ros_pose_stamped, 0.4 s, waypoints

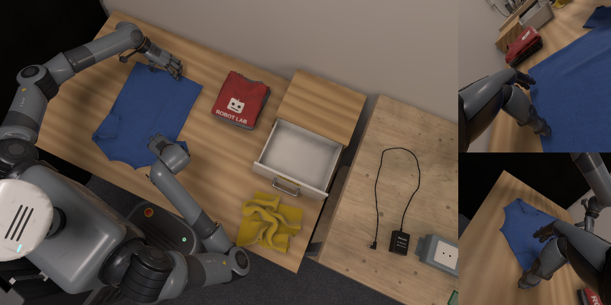R 354 39 100, -1 1 -100, 22 98 0, 94, tips 17 -8 123, 29 102 125, 6 102 125, -18 102 121. L 645 279 45, 0 -2 -100, -35 94 -1, 96, tips 17 9 123, 29 -104 124, 6 -105 125, -18 -105 121. Base. Camera 221 -353 1196, 25 18 -95, 58 -81 0
right_pose: {position: {x: 0.3540, y: 0.0388, z: 0.1001}, orientation: {x: -0.109, y: -0.994, z: -0.003, w: 0.005}}
right_gripper: {position: 0.0941}
right_thumb: {thumb_x: 0.0171, thumb_y: -0.0083, thumb_z: 0.1231}
right_index: {index_x: 0.0287, index_y: 0.1023, index_z: 0.1247}
right_middle: {middle_x: 0.0056, middle_y: 0.1022, middle_z: 0.1250}
right_ring: {ring_x: -0.0176, ring_y: 0.1023, ring_z: 0.1209}
left_pose: {position: {x: 0.6451, y: 0.2785, z: 0.0448}, orientation: {x: 0.176, y: -0.984, z: 0.008, w: 0.002}}
left_gripper: {position: 0.0960}
left_thumb: {thumb_x: 0.0170, thumb_y: 0.0087, thumb_z: 0.1231}
left_index: {index_x: 0.0289, index_y: -0.1045, index_z: 0.1240}
left_middle: {middle_x: 0.0056, middle_y: -0.1047, middle_z: 0.1250}
left_ring: {ring_x: -0.0178, ring_y: -0.1050, ring_z: 0.1207}
base: {forward: 0.0000, left: 0.0000, turn_left: 0.000}

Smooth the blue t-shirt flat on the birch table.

right_pose: {position: {x: 0.3895, y: -0.0101, z: 0.1053}, orientation: {x: -0.165, y: -0.986, z: -0.001, w: 0.004}}
right_gripper: {position: 0.0947}
right_thumb: {thumb_x: 0.0165, thumb_y: -0.0087, thumb_z: 0.1236}
right_index: {index_x: 0.0283, index_y: 0.1033, index_z: 0.1249}
right_middle: {middle_x: 0.0056, middle_y: 0.1030, middle_z: 0.1249}
right_ring: {ring_x: -0.0179, ring_y: 0.1021, ring_z: 0.1214}
left_pose: {position: {x: 0.6542, y: 0.2351, z: 0.0811}, orientation: {x: 0.176, y: -0.984, z: 0.017, w: 0.004}}
left_gripper: {position: 0.0958}
left_thumb: {thumb_x: 0.0170, thumb_y: 0.0110, thumb_z: 0.1221}
left_index: {index_x: 0.0292, index_y: -0.1048, index_z: 0.1237}
left_middle: {middle_x: 0.0056, middle_y: -0.1055, middle_z: 0.1250}
left_ring: {ring_x: -0.0179, ring_y: -0.1051, ring_z: 0.1207}
base: {forward: 0.0000, left: 0.0000, turn_left: -0.001}
